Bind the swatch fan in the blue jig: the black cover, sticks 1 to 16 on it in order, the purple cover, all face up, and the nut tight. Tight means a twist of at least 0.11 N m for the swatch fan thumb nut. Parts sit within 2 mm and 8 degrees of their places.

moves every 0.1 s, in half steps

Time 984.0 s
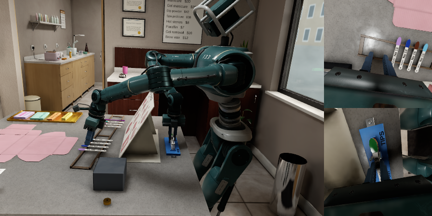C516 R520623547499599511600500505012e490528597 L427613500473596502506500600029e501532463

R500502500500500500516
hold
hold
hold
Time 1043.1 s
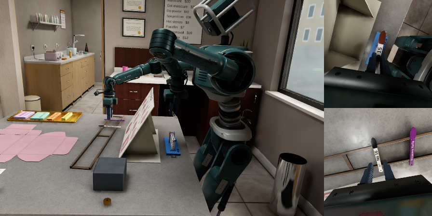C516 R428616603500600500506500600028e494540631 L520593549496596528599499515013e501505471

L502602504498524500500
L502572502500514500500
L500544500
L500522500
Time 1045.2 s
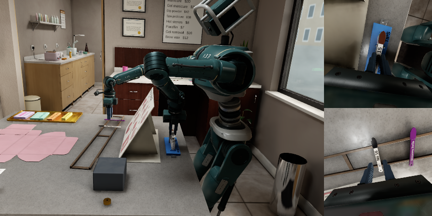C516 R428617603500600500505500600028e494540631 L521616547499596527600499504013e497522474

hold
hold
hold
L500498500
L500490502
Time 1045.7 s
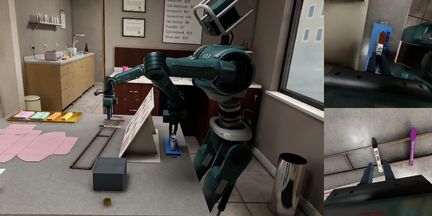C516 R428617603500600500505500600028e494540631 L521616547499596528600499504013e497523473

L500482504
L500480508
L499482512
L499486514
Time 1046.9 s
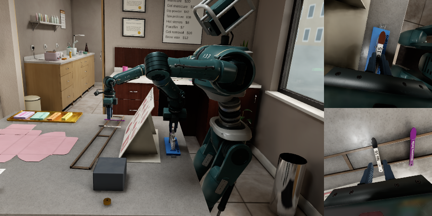C516 R428616603500600500505500600028e494540631 L522613547499594535600499504013e499522469

L500506496506500500500
L500508498
L498508500
L500508500
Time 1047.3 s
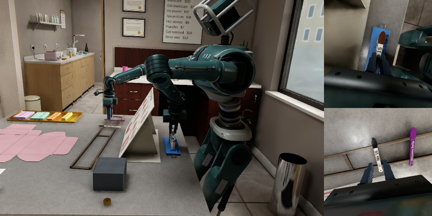C516 R428616603500600500505500600028e494540631 L521614547499593536600499504013e499524467

L500508500
L500508500
L500508500
L500510500
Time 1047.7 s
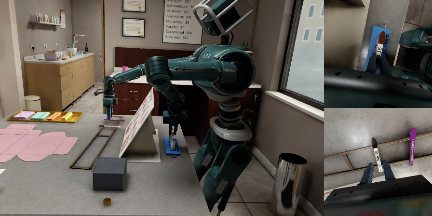C516 R428616603500600500505500600028e494540631 L522616547499593536600499504013e499526467

L500508500
L500506500
hold
hold
hold
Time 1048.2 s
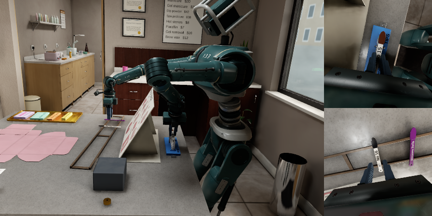C516 R428616603500600500505500600028e494540631 L522617547499593536600499504013e499527467

R500508500 L500502500
R500516500 L500506502
R500532498 L500510502
R500544498500502500500 L500510500
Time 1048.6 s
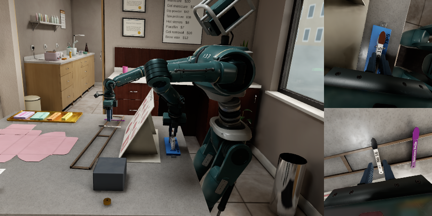C516 R428621603500600500506500600028e494541630 L522618547499593536600499504013e499528467

R502550498
R500544500 L500500500500500500516
R500534498 L500500500
R500522500 L500500500
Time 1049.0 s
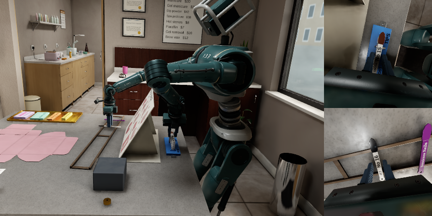C516 R428629602500600500506500600028e494547625 L522619547499593536600499504022e499528467

R500512500
R500504500500500500472
hold
hold
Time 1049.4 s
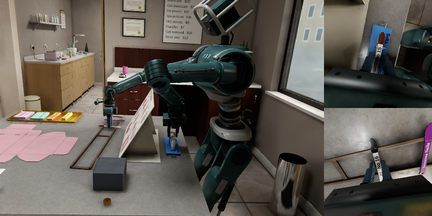C516 R428630602500600500506500600014e495548625 L522619547499593536600499504029e499528467

hold
hold
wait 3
L500498500
L500484500
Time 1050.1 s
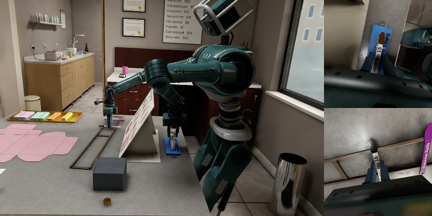C516 R428630602500600500506500600012e495548625 L522619547499593536600499504029e499528467

L500464498500496500500
L496434494496484500500e504444494
R500498500 L489406487490466499520e508418494
R500486500 L483382479484444497500
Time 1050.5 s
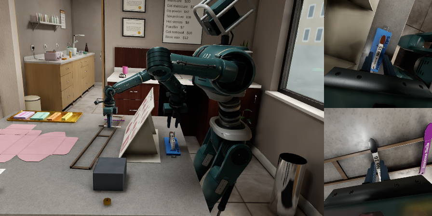C516 R428630602500600500506500600012e495548625 L520603545494595531598499521033e500518466

R502468500 L480372471480426493500
R514438495500506500500 L480368467479418489500
R529412486500512502500 L480368465481416487500e545402485
R549396479500520502500 L480370463483414485500e551414477
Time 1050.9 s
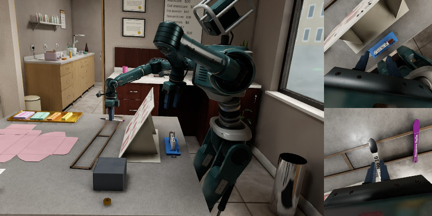C516 R431619601499600500510500599012e495540633 L516579540488598514575499566049e507497464

R564394472500524502500 L477374457487412481500e554432467
R572392468500528502500 L465392444491408481500e555456453
R572392468500530502500e521432545 L452416429495406482500e555476443
R572392468500530502500 L437452412497410486500e550502433
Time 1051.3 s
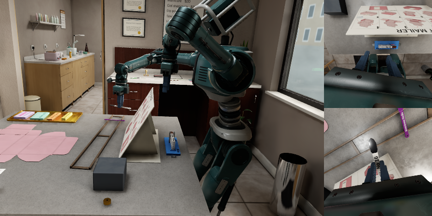C516 R447593594496600501532500595012e500526645 L507555526498600501511499599049e518487454

R572390468502530502500 L424486400499416490500e544520431
R572392468502528502500 L420520397500428494500e534534436
R570392468502528502500 L420542397500438498500e527540446
R578396465500530502500 L423556394498442500500e523544453
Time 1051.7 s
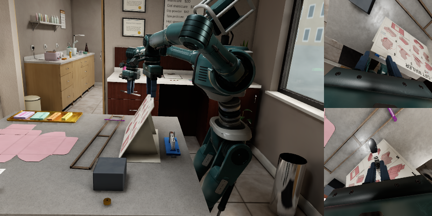C516 R462571587494600503550500586012e503514650 L491559505501600502461499592049e526493441

R586404463500532500500 L427564394498442502500e522544459
R598420458500532496500 L435568394498440502500e522542463
R609438453498530494500 L439572393498438502500e518540469
R619462451494530492500 L445576393498436502500e516546471
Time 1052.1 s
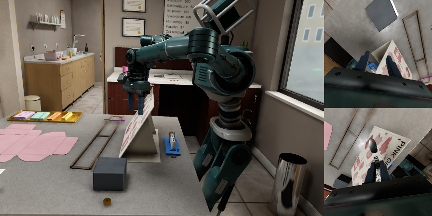C516 R483556578496600503568500573012e506504649 L478573483501600501425500567049e530501433

R623484448491530491500 L451578393498432502500e514556471
R623512444491534491500 L459582392498430502500
R615538441492536492500 L463586392498428502500e511556479
R597568442494538494500 L467588392498426500500e505554486
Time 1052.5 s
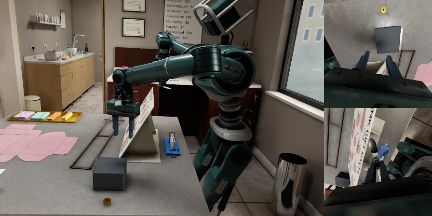C516 R507560567500600498584501555012e504500644 L470590461500600501402500521049e533513427

R575592443498540496500 L470588394500426500500
R555610447500542498500e457520412 L470586394500426502500
R543618449500540500500 L472588396498428500500
R537618454500540500500 L474584407498436500500
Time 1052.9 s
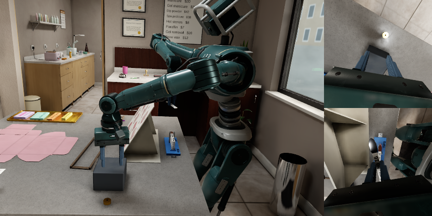C516 R518583556500600498596500528012e496504627 L464608439501600501405501469049e532521427

R535620456502538500500 L477580423498446502500
R530612460502534500500 L483564453498468502500
R526600466502528500500 L493546480498486502500
R517572481500518500500 L498524496
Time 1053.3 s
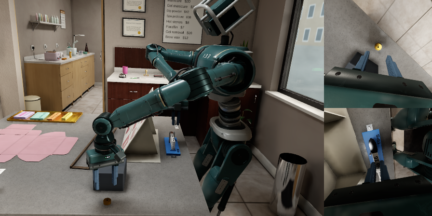C516 R523603549500600500600500508012e490519610 L461619430500600500413500450049e528529429

R508546492e498526474 L500508500500500500500
R500520498e500506492
hold
R500500502
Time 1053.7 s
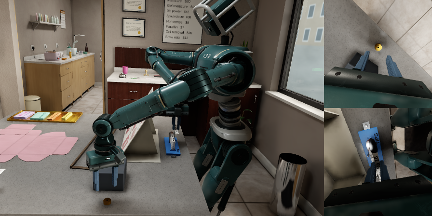C516 R524610548500600500600500504012e490522607 L461620430500600500413500450049e527529430

hold
R498500500
R494504496
R488508495
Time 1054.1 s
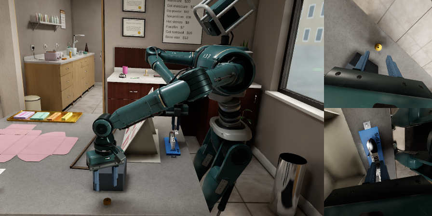C516 R523610548500600500600500504012e490523607 L461620430500600500413500450049e527529430

R486510495500502500500
R486510495
R490510495
R492510496
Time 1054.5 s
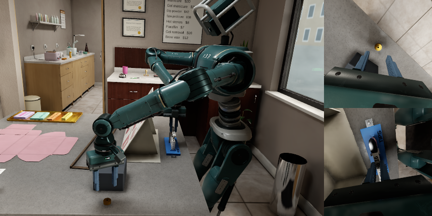C516 R520612547500600500600500503012e490524607 L461620430500600500413500450049e527529430

R496510498
R500508500
R500506500
R500506500
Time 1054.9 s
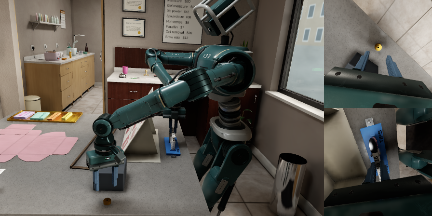C516 R520614547500600500600500503012e490525606 L461620430500600500413500450049e527529430

R500508500
R500510500
R500510498
R500508500
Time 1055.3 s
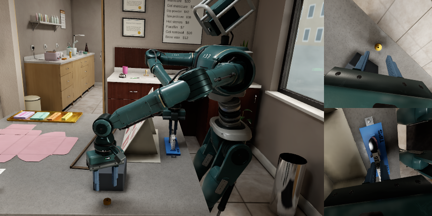C516 R520616546500600500600500503012e490526606 L461620430500600500413500450049e527529430

hold
R500502500
hold
hold
R500504502
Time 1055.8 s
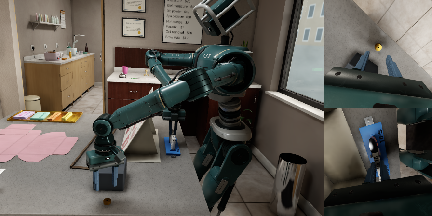C516 R520616546500600500600500503012e490527606 L461620430500600500413500450049e527529430

R500508502
R498510500
R498508500
hold
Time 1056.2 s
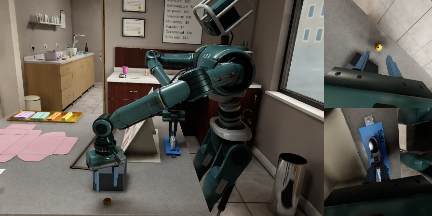C516 R520618547500600500600500503012e490528606 L461620430500600500413500450049e527529430

R500502500502500500516
hold
R500500500500500500500
hold
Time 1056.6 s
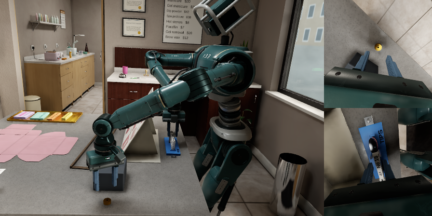C516 R520618547500600500600500503028e490528605 L461620430500600500413500450049e527529430

R500498500
R500486500
R500468500
R500442508500494500500
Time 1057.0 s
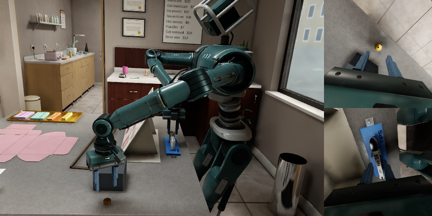C516 R520614547500600500600500504028e490526606 L461620430500600500413500450049e527529430

R503416520502486500500
R504396536504476502500
R507386548504468502500
R507384554504464500500e526414565
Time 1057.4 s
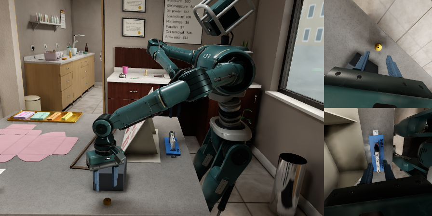C516 R521595553499600502598500519028e491512615 L461620430500600500413500450049e527529430

R505384556506462500500
R495386556506458502500
R480390559506454504500
R449406559508450504500
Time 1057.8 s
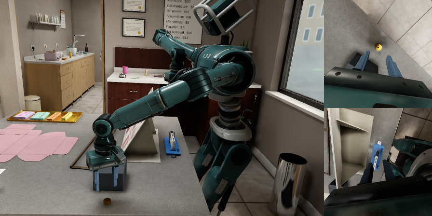C516 R519568567496600505586501551028e500497632 L461620430500600500413500450049e527529430

R421422559510444505500
R395448552510444505500
R383470549508446508500
R377492550506450508500e519530549
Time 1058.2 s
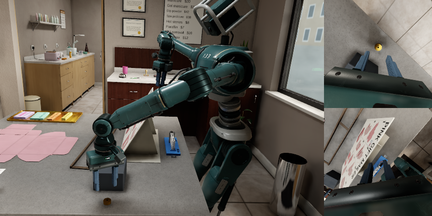C516 R498558578489599508560500580028e506499647 L461620430500600500413500450049e527529430

R379510553504454508500e519532545
R385528557504460506500e517536541
R394544563502466506500
R404560566502474504500
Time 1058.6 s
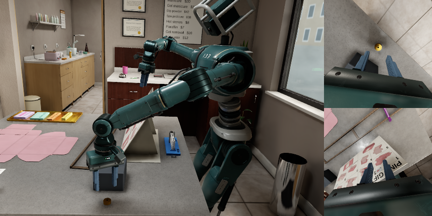C516 R475564590483598506536500593028e510507656 L461620430500600500413500450049e527529430

R412572569502480502500
R418580573500484502500
R422582573500486502500
R424584573500486502500
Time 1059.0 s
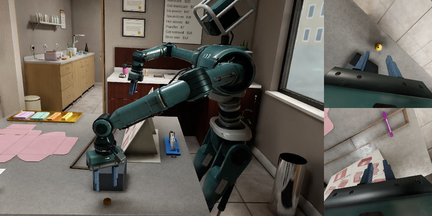C516 R460578604482598505526500597028e513516662 L461620430500600500413500450049e527529430

R424584571500486502500
R424584573500486500500e496534500
R424584573500486500500e487532491
R424584573500486502500e485534485
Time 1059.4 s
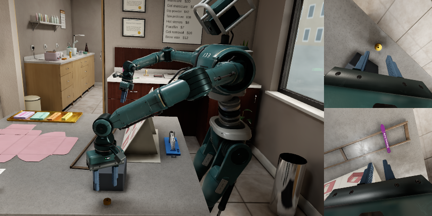C516 R445594619482598503516500599028e512523662 L461620430500600500413500450049e527529430

R426584571502486502500
R435580560502488502500
R449574549500490502500
R470560530500494502500 L500500500
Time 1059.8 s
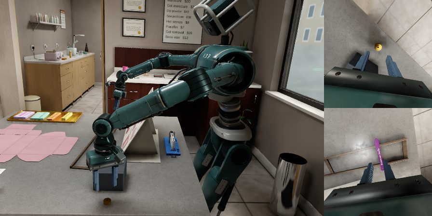C516 R431612633481598501506500600028e508532657 L461620430500600500413500450049e527529430

R487544513
R496524502
hold
hold
hold
